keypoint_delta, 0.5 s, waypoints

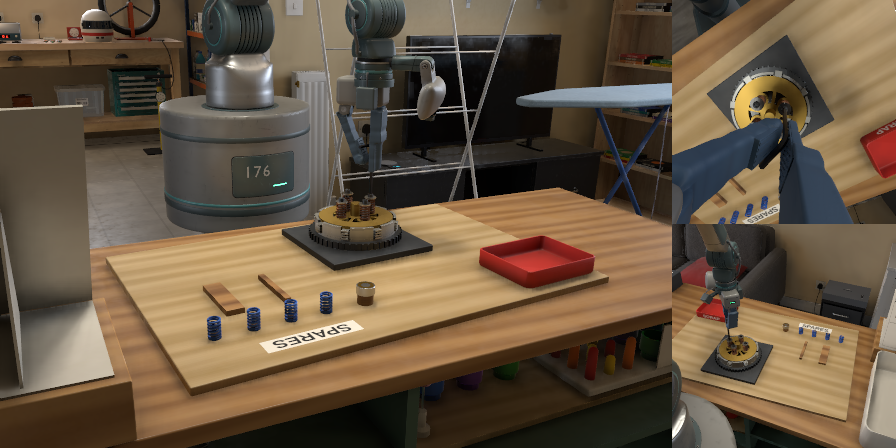R 65 270 1143, 0 100 -2, 94 -1 -34, 4. Base. Camera 431, 0 32 95, 100 -1 0

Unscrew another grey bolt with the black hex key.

R510500506512500477494500523 B500500500
